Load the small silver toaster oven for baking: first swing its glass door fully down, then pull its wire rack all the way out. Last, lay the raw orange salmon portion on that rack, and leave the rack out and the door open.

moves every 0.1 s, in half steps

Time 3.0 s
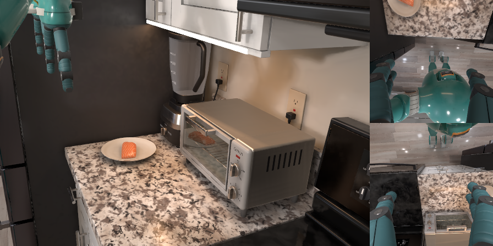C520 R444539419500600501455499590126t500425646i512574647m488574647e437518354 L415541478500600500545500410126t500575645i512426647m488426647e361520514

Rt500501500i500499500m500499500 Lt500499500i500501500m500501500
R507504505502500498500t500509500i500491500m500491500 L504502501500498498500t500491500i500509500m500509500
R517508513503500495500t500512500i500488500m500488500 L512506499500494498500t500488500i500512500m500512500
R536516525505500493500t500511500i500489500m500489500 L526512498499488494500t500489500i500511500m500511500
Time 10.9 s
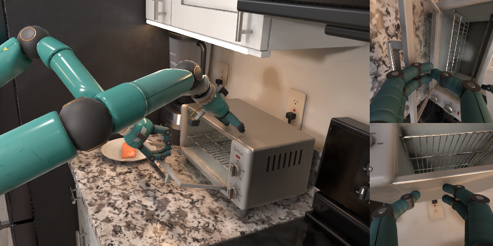C520 R539585482559567546449486585040t500471645i512528646m488527646e462556395 L492612490571561535555421528000t500508639i512494642m488494642e398540506

Rt500505499i500496499m500496499 L495536497m500482506
L500524500i500493502
Ri500495500 L502512500m500494502
Rm500499500 Li500501500m500496501
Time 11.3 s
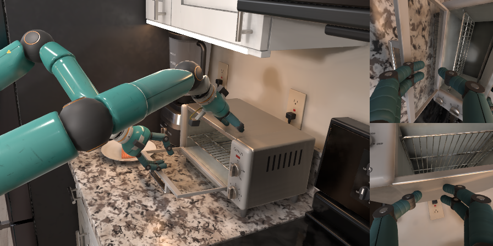C520 R539585482558567546449485585035t500474644i512528645m488524645e462556395 L491617489571561535554421528025t500521645i512480647m488479647e399543506

Rt500500501i500496501m500500501 L502506502
Ri500497501m500501501 Lm500497500
Rt500498501i500498501m500502501 L507502505
Ri500499501m500502500 L516494509
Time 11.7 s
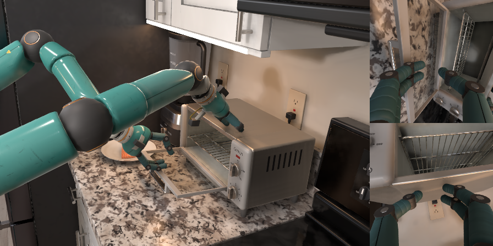C520 R539585482558567547449485585034t500475644i512528646m488525646e462556395 L492616489571561535555421528025t500521645i512481646m488478647e399543506

Rt500497501m500502500 L535488517i500499500m500498500
L560492530m500501500e516514490
L576500538m500503499
Rm500501500 L586504544
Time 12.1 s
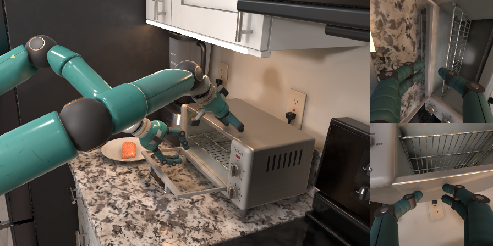C520 R539585482558567547449485585035t500475644i512528646m488526646e462556395 L505615496570562535555421528025t500521645i512480647m488478647e402546505

L586510544
L581510539m500501500
Rt500497501 L567508532
L549504526
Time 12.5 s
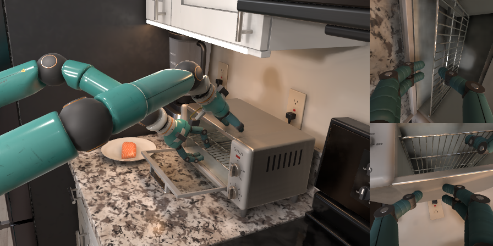C520 R539585482558567547449485585035t500475644i512528646m488527646e462556395 L520616504570562535555422528025t500521645i512480647m488479646e410558502

L535502517t500495500i500505500m500504500
L523502509m500505500
L514504507i500505500
L507504503t500495500i500505500m500505500
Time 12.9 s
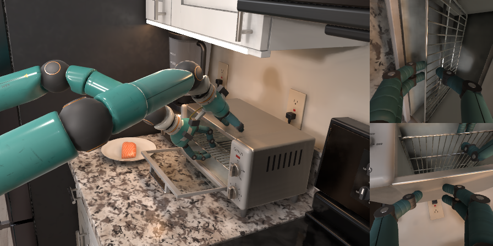C520 R539585482558567547449485585035t500475644i512528646m488527646e462556395 L524616506570562535555421528015t500517645i512484647m488484646e412562500

Li500505500m500505500
Ri500500501 Lt500496500i500505500m500505500
Lt500495500i500500499m500501500
Li500500499m500499499
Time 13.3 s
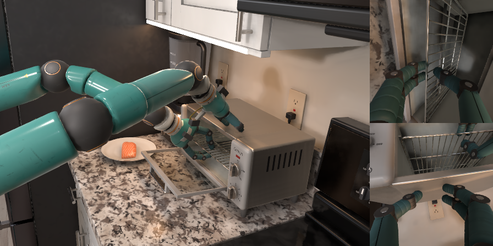C520 R539585482558567547449485585035t500475644i512528646m488527646e462556395 L524616505570562535555421528008t500511645i512486647m488486647e412562500

Lt500495500
Lt500495500
L500502500t500498499i500503499m500503499
L493504495t500489494i500511496m500511496
L479504490t500480487i500519491m500519492e489474505
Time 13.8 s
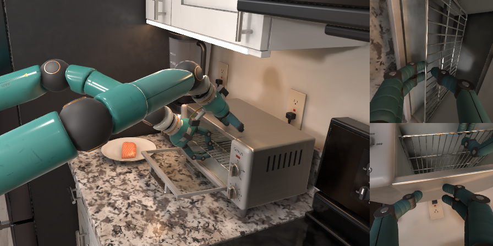C520 R539585482558567547449485585035t500475644i512528646m488527646e462556395 L523616505570562535555421528004t500507645i512486647m488486646e412561500

L461502480t500476485i500522490m500522490e481456506
L442502472t500479487
L431502464
L433502466m500521490
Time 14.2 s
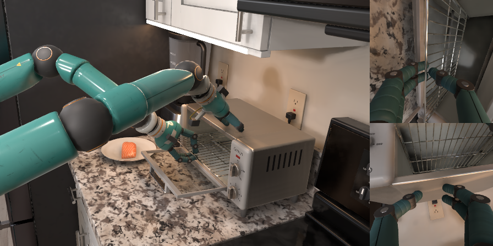C520 R539585482558567547449485585035t500475644i512528646m488527646e462556395 L511616499571561535554421528000t500504642i512487646m488487646e406551503

L444502471t500481489i500522490
L458502479
L472502486
L484502491e491486498
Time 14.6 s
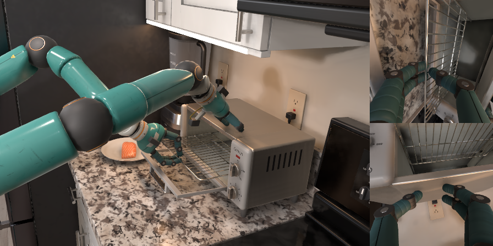C520 R539585482558567547449485585035t500475644i512528646m488527646e462556395 L500616494571561536554421528000t500504643i512488646m488487646e402546505

L493502495
L498502498t500488494i500514494m500513495
Lt500498499i500502499m500502499
L500502500t500501500i500499500m500499500
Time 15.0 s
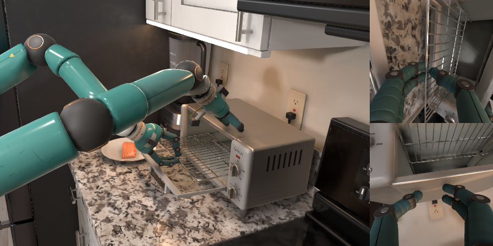C520 R539585482558567547449485585035t500475644i512528646m488527646e462556395 L499616493571561536554421528001t500505643i512487647m488486647e401545505

Lt500502500i500498500m500497500
Lt500503499i500497499m500497499
Lt500503499i500497499m500497499
Li500497499m500497499
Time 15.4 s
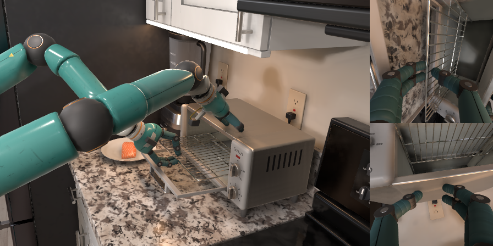C520 R539585482558567547449485585035t500475644i512528646m488527646e462556395 L499616493571561535555421528009t500509643i512483646m488482646e401545505

Li500498500m500498500
Lt500506501i500500501m500500501
L502506502t500507502i500501500m500502500
Lt500507502i500501500m500502500
Lm500501500
